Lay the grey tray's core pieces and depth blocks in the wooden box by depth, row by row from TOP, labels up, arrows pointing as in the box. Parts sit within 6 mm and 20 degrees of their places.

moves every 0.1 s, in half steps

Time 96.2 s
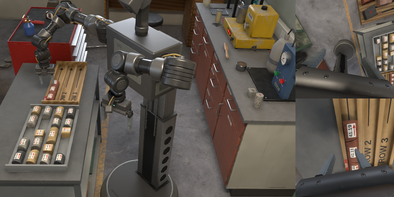C537 R350806676500600500599500513059e384697708 L479725496500600500412500547110e532640467

R510486411502502501500
R512492387
R513496367500502500500
R515498364
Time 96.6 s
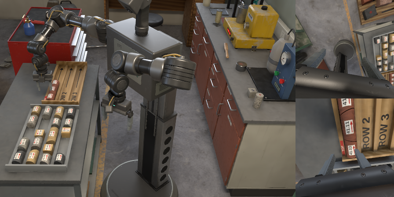C537 R352804651500600500599500511059e376699698 L479725496500600500412500547110e532640467

R517500360500502500500e440514400
R518500358e442512388
R517498360500502500500e449512384
R517500362e459514384
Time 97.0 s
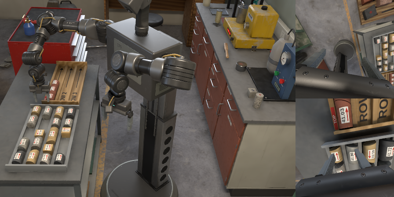C537 R356804623500600500600500510059e365702676 L479725496500600500412500547110e532640467

R517500360498502499500e465514374
R517500360500502500500
R515498361500504500500
R517498360
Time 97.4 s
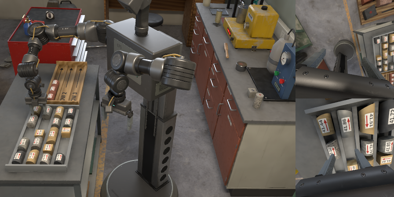C537 R359804594500600500600500508059e359705650 L479725496500600500412500547110e532640467

R517500362500502500500
R517500360e513508364
R517500360500502500500e522506362
R515498358e534506361
